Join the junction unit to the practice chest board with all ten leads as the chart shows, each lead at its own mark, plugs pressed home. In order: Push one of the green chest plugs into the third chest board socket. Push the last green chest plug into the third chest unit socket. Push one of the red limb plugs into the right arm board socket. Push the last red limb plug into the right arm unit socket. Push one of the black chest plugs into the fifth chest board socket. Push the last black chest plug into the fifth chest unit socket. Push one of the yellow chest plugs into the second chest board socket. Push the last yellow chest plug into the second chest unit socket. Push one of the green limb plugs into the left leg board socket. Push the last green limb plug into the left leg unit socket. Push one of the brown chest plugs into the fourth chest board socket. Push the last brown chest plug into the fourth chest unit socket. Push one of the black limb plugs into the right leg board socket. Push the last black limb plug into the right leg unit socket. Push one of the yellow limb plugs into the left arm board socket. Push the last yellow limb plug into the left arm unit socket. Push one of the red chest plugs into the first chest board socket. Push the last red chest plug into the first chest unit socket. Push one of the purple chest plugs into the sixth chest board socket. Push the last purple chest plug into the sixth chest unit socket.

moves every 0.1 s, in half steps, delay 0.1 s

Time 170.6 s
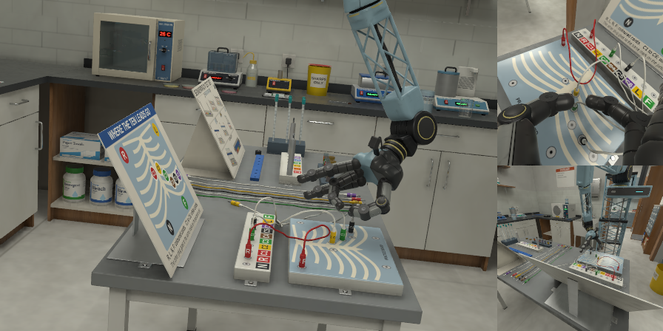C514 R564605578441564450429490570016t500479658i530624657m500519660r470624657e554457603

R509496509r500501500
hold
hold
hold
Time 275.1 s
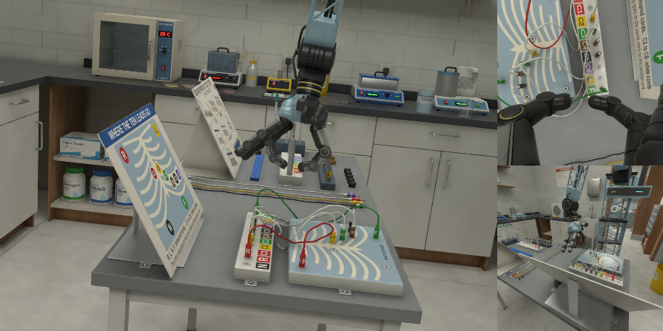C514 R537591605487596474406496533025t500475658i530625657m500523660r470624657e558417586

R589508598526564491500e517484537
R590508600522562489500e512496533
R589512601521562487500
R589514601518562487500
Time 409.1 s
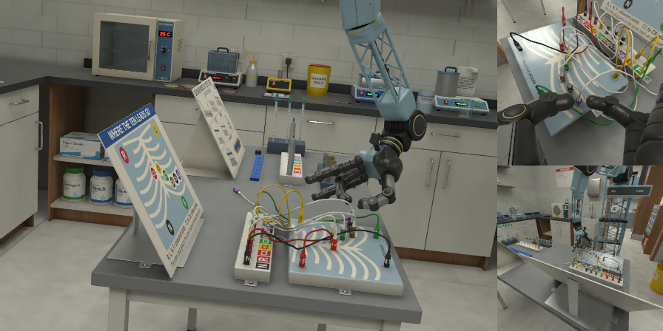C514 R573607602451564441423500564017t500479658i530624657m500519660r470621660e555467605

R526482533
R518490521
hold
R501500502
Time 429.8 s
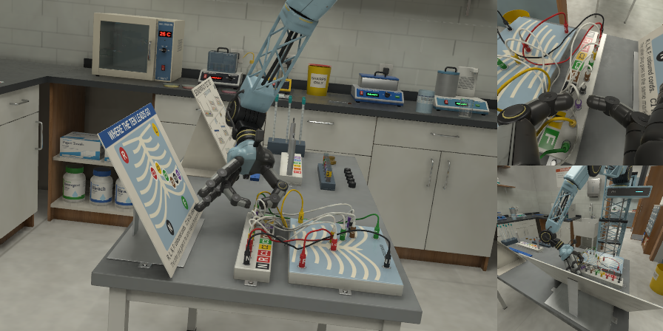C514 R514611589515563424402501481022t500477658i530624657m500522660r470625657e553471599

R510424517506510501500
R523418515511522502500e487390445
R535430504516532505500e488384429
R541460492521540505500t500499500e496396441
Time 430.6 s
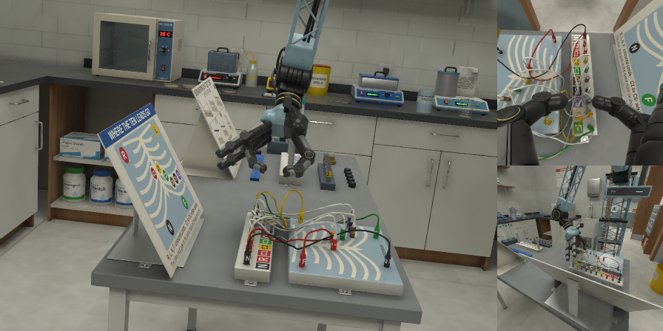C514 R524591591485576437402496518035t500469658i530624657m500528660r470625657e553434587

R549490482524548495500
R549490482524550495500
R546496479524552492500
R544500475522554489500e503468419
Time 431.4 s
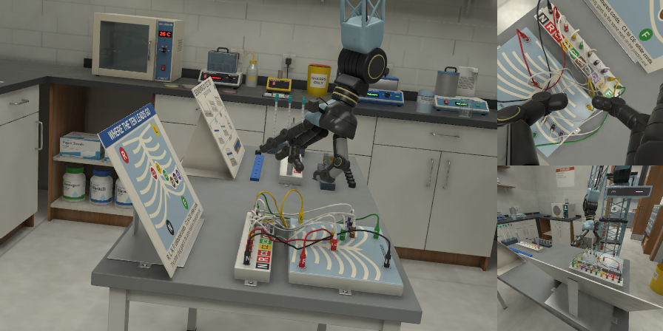C514 R542589584465592485439489578036t500469658i530624657m500528660r470625657e556414562

R537526466517572480500e507508388
R526548474513566481500
R514566485509550486500
R502576493504530492500
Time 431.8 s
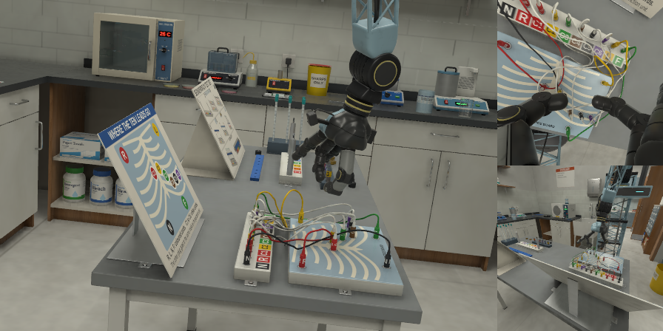C514 R551594579476597510480485597036t500469658i530624657m500528660r470625657e556416542

R498568497502512496500
R497554500
R500540500500500500500
R500530500
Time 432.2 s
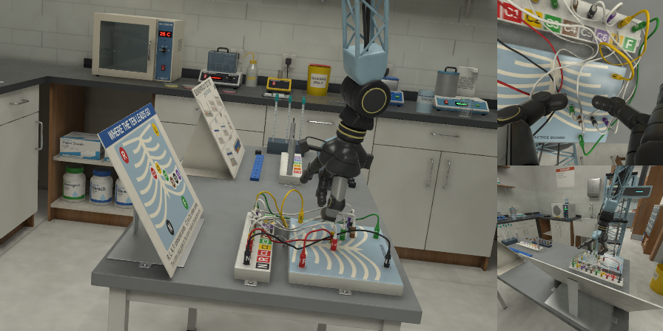C514 R551607578482597515493483598036t500469658i530624657m500528660r470625657e552428539

R500522500
hold
R500504500
hold
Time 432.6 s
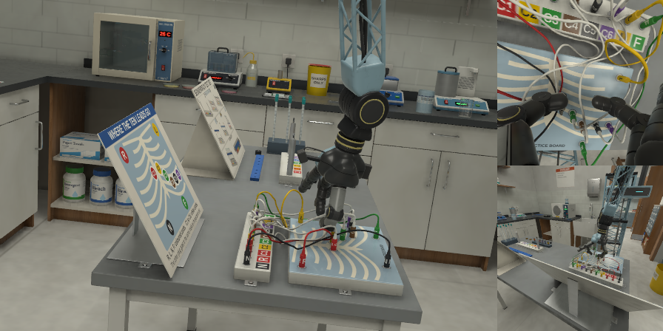C514 R551612578482597515494484598036t500469658i530624657m500528660r470625657e551433539

hold
Rt500503500m500497500
Rt500505500m500495500
Rm500495500
Rt500504500m500495500
Rm500495500
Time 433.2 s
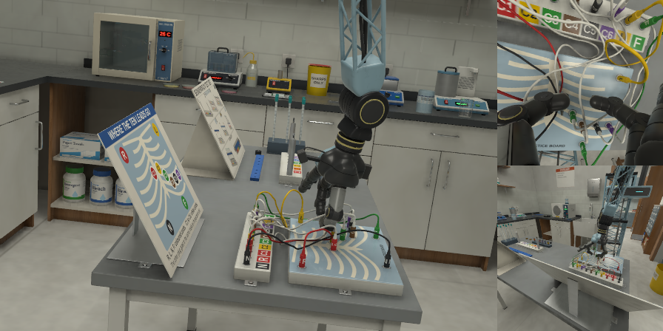C514 R551612578482597515493484598028t500473657i530624657m500524660r470625657e551433539

Rt500502500m500495500
Rt500503500m500495500
Rt500504500m500495500
Rt500504500m500495500
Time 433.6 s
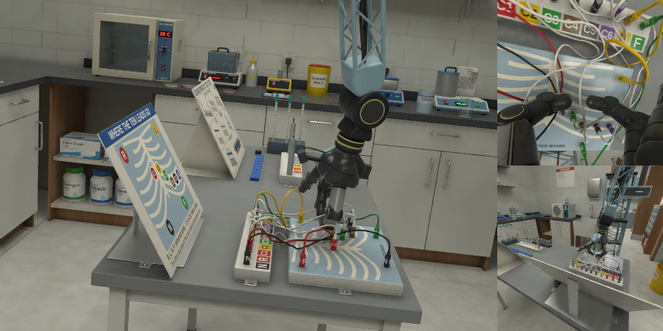C514 R551612578482597515493484598020t500475658i530624657m500519660r470625657e551433539

Rt500504500m500495500
Rt500504500m500495500
Rt500504500m500495500
Rt500504500m500495500
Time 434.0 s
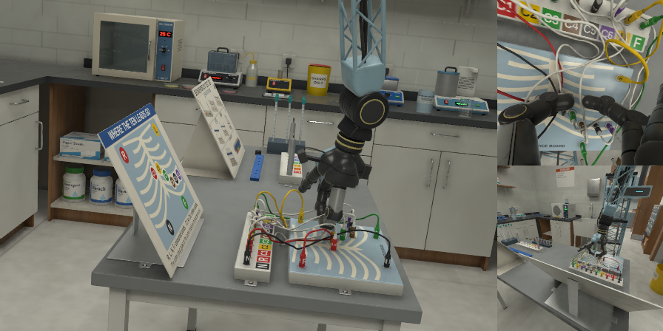C514 R551612578482597515493484598010t500480658i530624657m500513660r470625657e551433539

Rt500505500m500495500
Rt500505500m500495500
Rt500505500m500495500
Rt500505500m500495500
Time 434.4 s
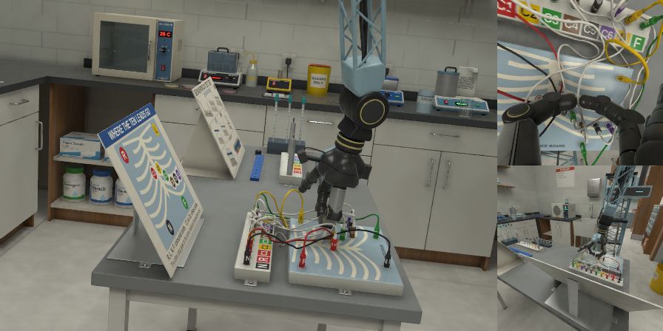C514 R551612578482597515493484598001t500484658i530624657m500508660r470625657e551433539

Rt500504498m500494497r500499501
Rt500511493i500495505m500483489r500495504
Rt500517488i500493506m500474481r500493506
R503496500500500503500t500519487i500493506m500472478r500493506
R509488499499498508500i500492506m500474480r500492506
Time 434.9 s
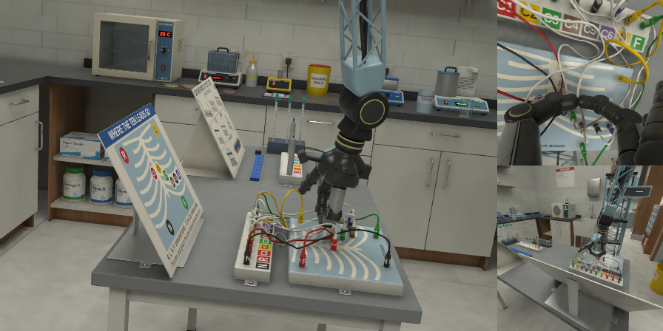C514 R551612578482597515493484598000t500487657i530620662m500503659r470620661e551433539

R519476499496496518500t500516490i500492506m500476483r500492506
R532462496493492528500i500492506r500492506e498494524
R543456498492488536500i500492505r500492505e490502561
R546460501491486541500i500493505m500475482r500492505e483524592
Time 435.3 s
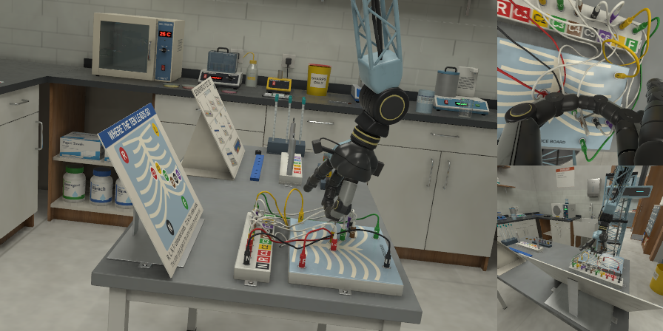C514 R555606577468594511492486599000t500487657i530611668m500504659r470611668e551432540

R544468503489486543500t500517489i500495503e480550611
R542474504489486543500i500496502r500494504e481572630
R542478504489486543500i500499500r500495503e487592638
R540484503489488540500i500498501e492602615
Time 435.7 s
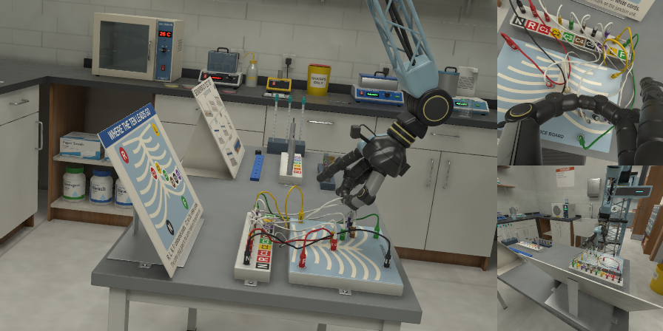C514 R563599577443582502485488598000t500487657i530603673m500504659r470603673e548439559

R531490502489490533500i500496502r500499500e497596574
R520496500492492523500
R510498500r500499500
Ri500497501r500497501
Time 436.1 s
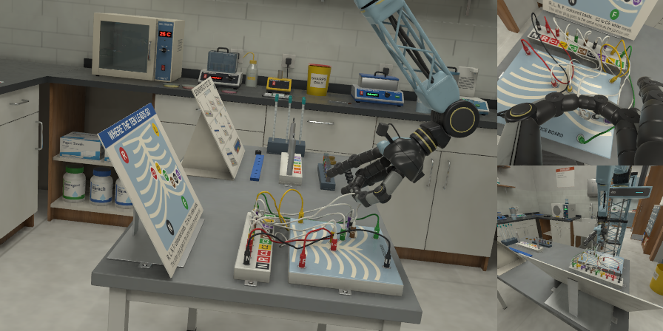C514 R568597577429570494481490598000t500487657i530600674m500504659r470600674e547455574

Ri500497501
R502502499498500501500i500497501r500496501
Ri500497501r500497501
R500500500
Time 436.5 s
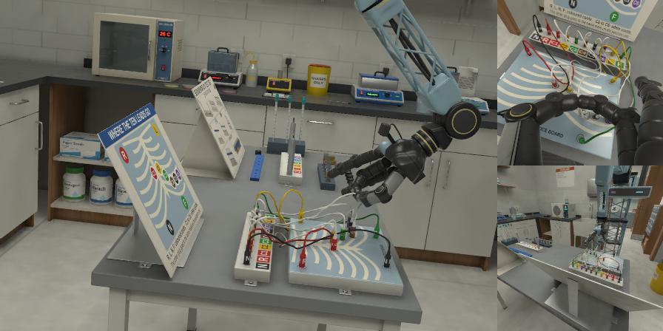C514 R568597577428569493481490598000t500487657i530596676m500504659r470596676e547457575

R497502500500498497500t500511492i500504498m500482486r500505498
R494506499502496493500t500498498i500518490m500502496r500516492
R490510497503492488500t500487500i500522487m500519500r500522487
R488512497504490482500t500484502i500520487m500523502
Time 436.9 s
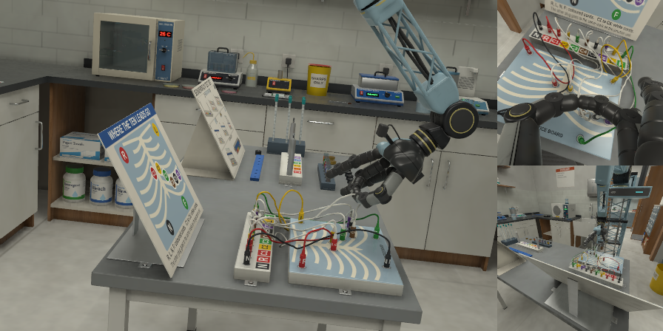C514 R568598577430571492479490597000t500486656i530606671m500506658r470605671e547456575

R486514498506490481500t500483502i500514489m500522502r500514489
R486512498506490481500t500492501i500509493m500510501r500510492
R489514498506490481500m500502500
R488512497506492481500
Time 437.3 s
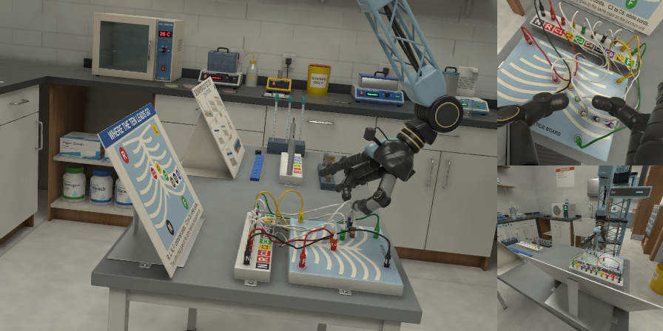C514 R565601577440580490471490595035t500470658i530624658m500528660r470623658e547449569

R489512498505492484500t500501500
R489510498505492486500
R494508499503496490500
Re499492486
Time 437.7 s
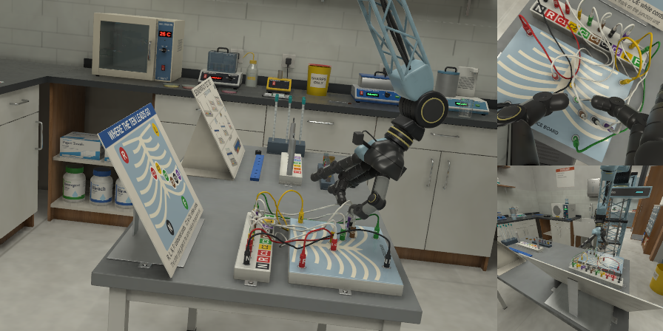C514 R563604576449586490465490593033t500471657i530625657m500527660r470625657e548442565

R500500500500500497500
hold
hold
R500490500t500502500m500498500
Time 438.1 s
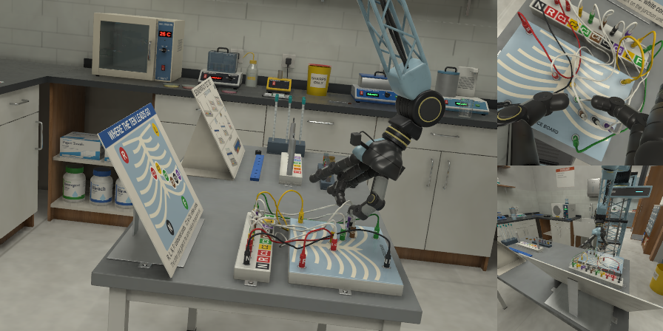C514 R563604576451587490465491593032t500471658i530625657m500527660r470625657e548441563

R500478500t500504500m500495500
R500458500
R498446501498496501500t500504500m500495500e512442499
R479440508496476505500t500503500m500495500
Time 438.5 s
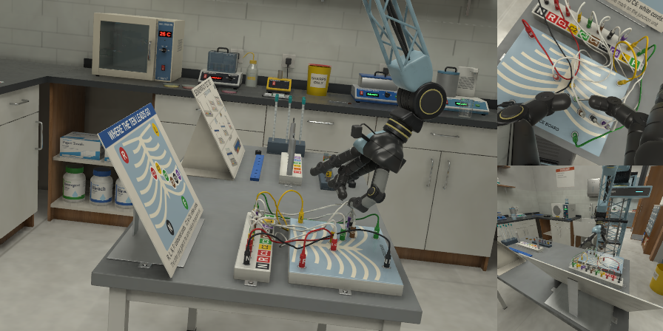C514 R563598576451586490465491593025t500474658i530625657m500523660r470625657e549437563

R457446516493456508500t500503500
R443460527490444510500t500503500
R438480530487442509500t500500499m500498499e509484560
R436492532487440509500t500499500m500500501e496518518
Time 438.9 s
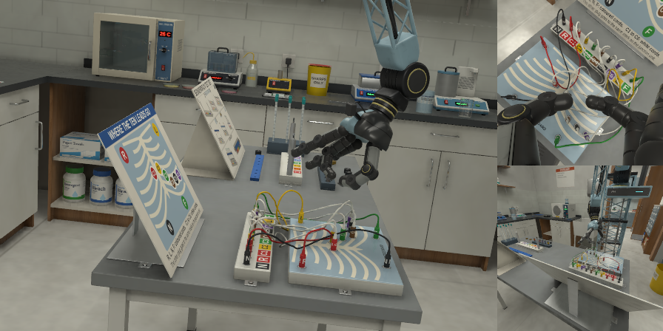C514 R555589579452583471440492579018t500477658i530625657m500519660r470625657e552425570

R434498528486440508500t500499500m500500501e483550473
R427500529484438505500t500503499i500498501m500495498r500498501e479570461
R421502528482436503500t500502500i500500499m500501500r500500499e483570490
R419502532482438503500t500502500i500501499m500501500r500501499e489562523
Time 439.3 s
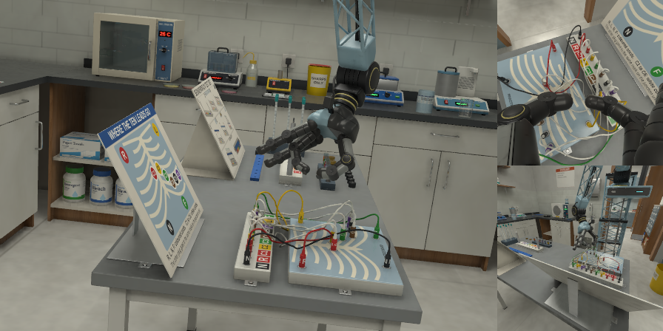C514 R541588584467577445412496548015t500478657i530623658m500516659r470623658e550432568

R424502531484444502500e492560533
R428502527486448501500e493564528
R429502525486450501500e495566531
R432514522487456499500
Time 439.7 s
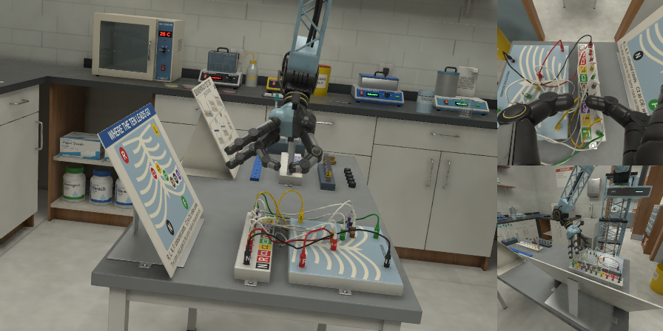C514 R527588589492569428400499510016t500479658i530625656m500518660r470625657e548445572

R439536522489464498500
R444554518490470497500
R459564508494478499500
R479570498
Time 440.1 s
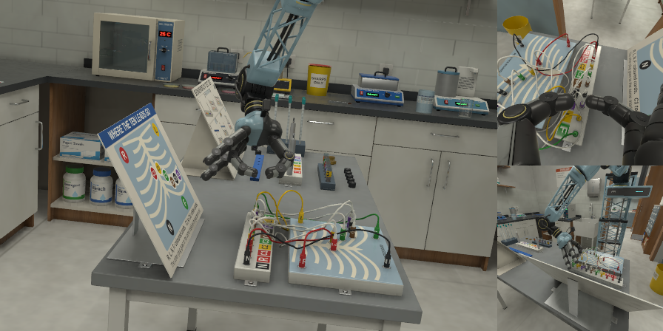C514 R515596593514564424401501483016t500479658i530625657m500518660r470625657e548463580

R498564484500498503500
R504552475
R504538475
R504532482
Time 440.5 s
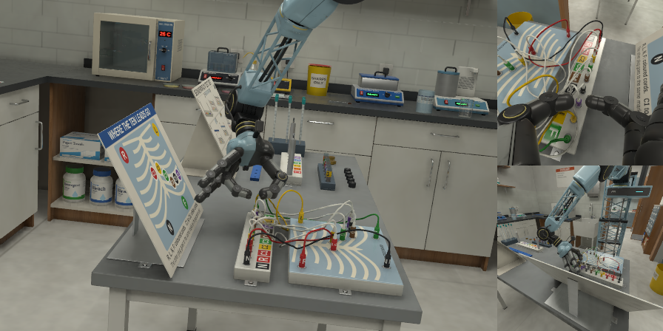C514 R514608590516563424402501480016t500479658i530625657m500518660r470625657e549477582

R501524492500502500500t500501500
R500518497
R500512500
hold
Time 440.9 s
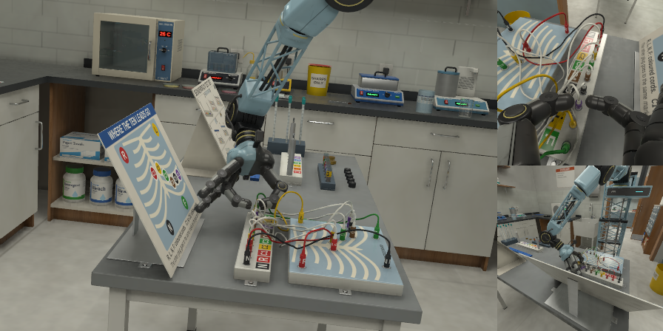C514 R515612588516563424402501481016t500479658i530625657m500518660r470625657e550481581

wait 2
Rt500504500m500496500
Rt500505500m500495500
hold
Rt500504500m500495500
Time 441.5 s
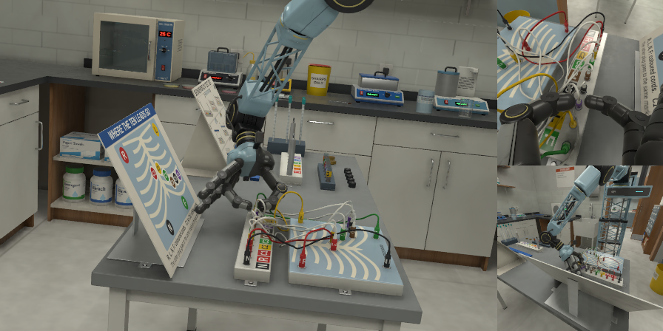C514 R515613588515563424402501481010t500482658i530625657m500516660r470625657e550481582

Rt500504500m500495500
Rm500495500
Rt500504500m500495500
Rt500501500m500499500
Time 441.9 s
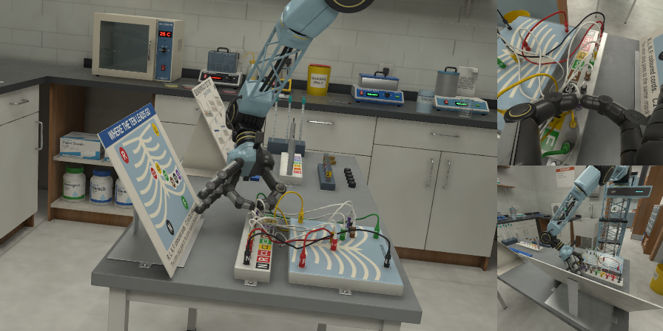C514 R515613588515563424402501481001t500486658i530625657m500510660r470625657e550481582

Rt500503498i500497502m500495497r500497502
Ri500495504m500494497r500495504
R500504500t500503498i500495505m500494497r500495504
R500508500t500504498i500496504m500493497r500496503
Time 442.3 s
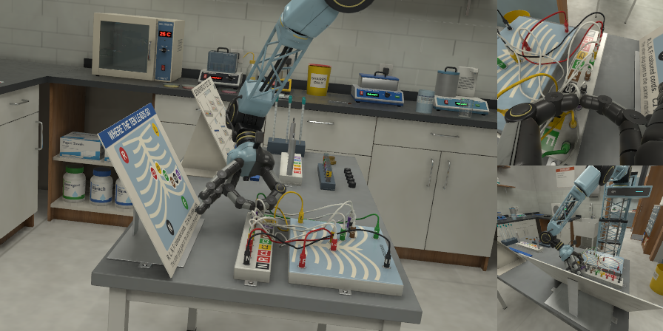C514 R515613588515563424402501481000t500486658i530622659m500510660r470622659e550481582

R500512500t500505497i500495504m500493496r500496504
R500516500i500497502m500492495r500496503
R502518499m500491495r500495504
R500520497t500506497i500497502m500490495r500497502
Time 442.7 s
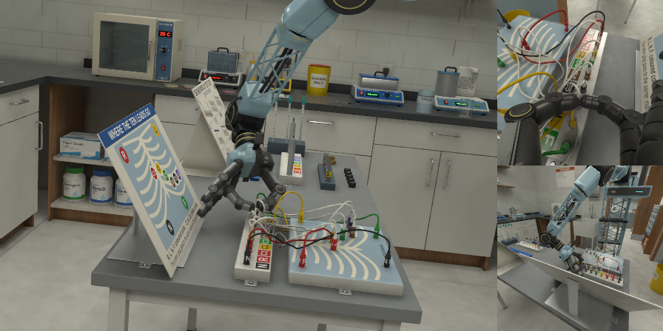C514 R514613589515563424402501481000t500486658i530617664m500510660r470618663e550482582

R499514498i500496503m500489494r500497502
R500512500
R500514503t500507497i500497502m500488494r500497502
hold
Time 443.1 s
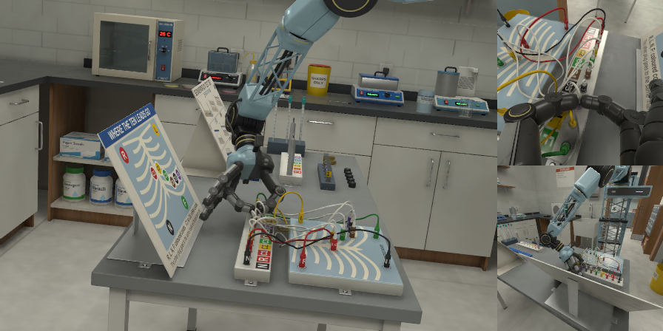C514 R514615589515563424402501481001t500486657i530613666m500510660r470613666e550483582

R500514503t500508496i500497502m500486493r500497502
R500514503
Rt500509496i500497502m500485492r500497502
R500514503
Rt500510495i500497502m500484491r500497502
Ri500498501r500498501
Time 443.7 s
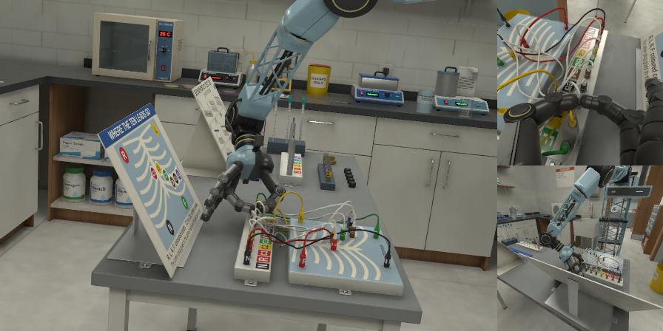C514 R514615589515563424402501481000t500486658i530609669m500509660r470609669e550484582

R500508503t500501498i500504498m500495495r500504498
R500502503t500487500i500512491m500513499r500512491
R501494502t500479501i500515489m500524500r500515489
R501480502t500477502i500512490m500525502r500512490
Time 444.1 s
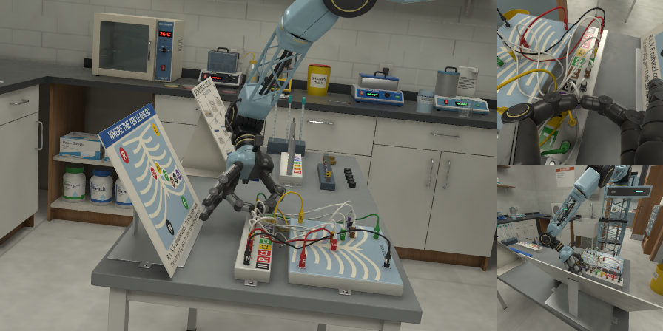C514 R514615589515563424402501481010t500481657i530615665m500514658r470615665e550483582

R498462504t500483501
R497446512t500493500m500506500
R497430527i500503497r500504496
R503416542500502500500
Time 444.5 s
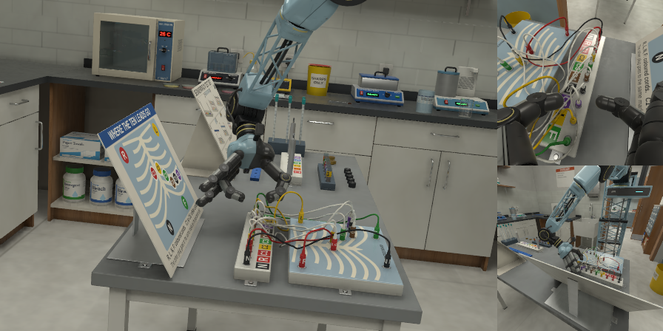C514 R514606591515563424402501481048t500463658i530622660m500534660r470621660e549478582

R533410552500512500500t500501500r500505496
R566416560497522500500
R595442572497528500500i500504496r500502498
R606472581497528500500
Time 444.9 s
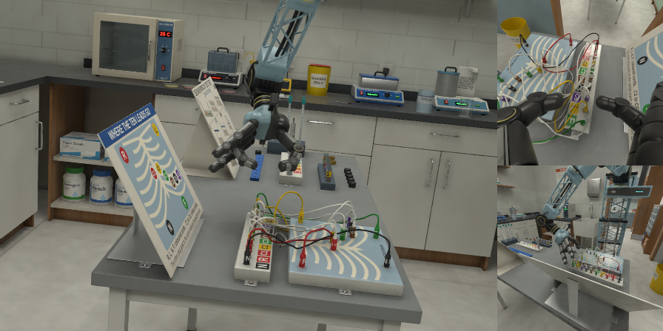C514 R522589602506563423400500492048t500463658i530622659m500534660r470625657e549461584

R607494583498528497500
R597496575496524498500
R580492563497518500500
R561488547499512498500
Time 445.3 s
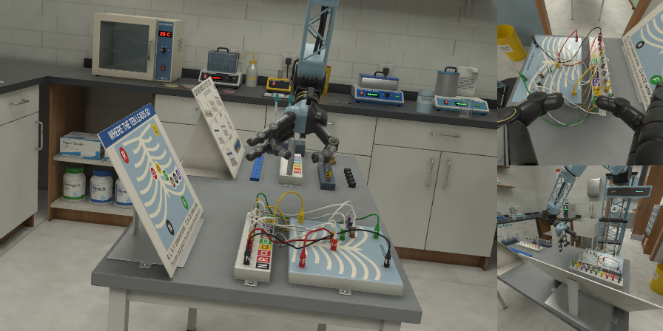C514 R542587617491562422401500511048t500463658i530622659m500534660r470625657e552455597

R540490531500508497500
R523492518
R511496509500500500500
hold
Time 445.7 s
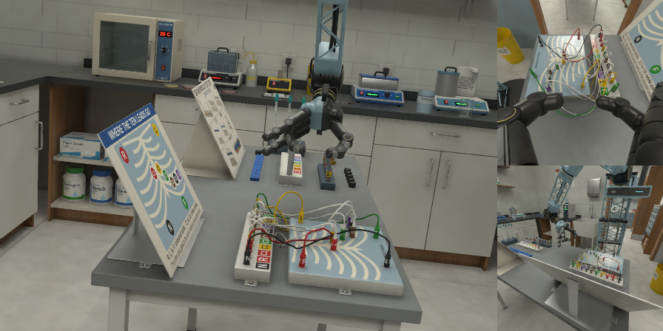C514 R549585623488562423401500516048t500463658i530622659m500534660r470625657e555453603

hold
hold
hold
hold
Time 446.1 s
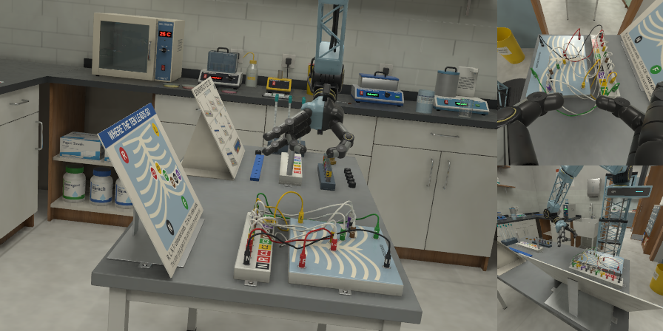C514 R550585623488562422401500516048t500463658i530622659m500534660r470625657e555453603

hold
hold
hold
hold
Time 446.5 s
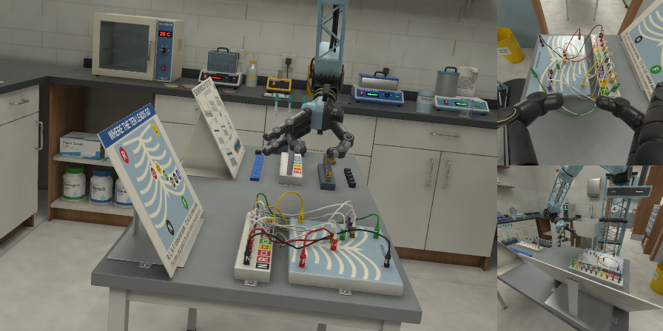C514 R550585623488562422401500516048t500463658i530622659m500534660r470625657e555453603

hold
hold
hold
hold
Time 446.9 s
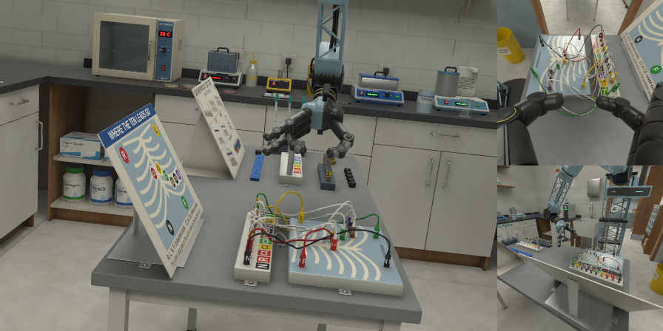C514 R550585623488562422401500516048t500463658i530622659m500534660r470625657e555453603

done
